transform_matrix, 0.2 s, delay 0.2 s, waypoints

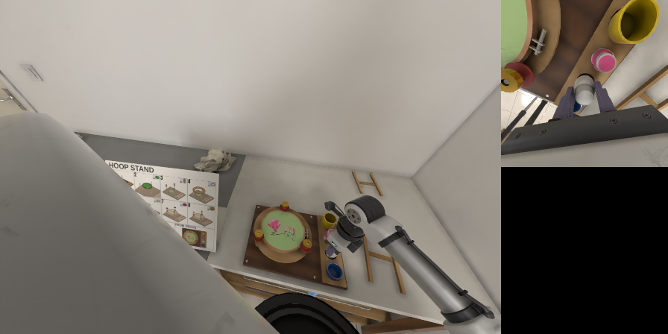R 588 -34 67, 0 -1 -100, 94 -33 0, 36. Base. Camera 236 51 651, 58 45 -68, 61 -79 0
matrix: 0.334 0.943 0.000 0.588 0.943 -0.334 -0.009 -0.034 -0.009 0.003 -1.000 0.067; gripper: 0.036
base: 0.000 0.000 0.000

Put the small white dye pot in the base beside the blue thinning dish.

matrix: 0.333 0.943 0.012 0.589 0.943 -0.333 -0.012 -0.034 -0.007 0.015 -1.000 0.067; gripper: 0.027
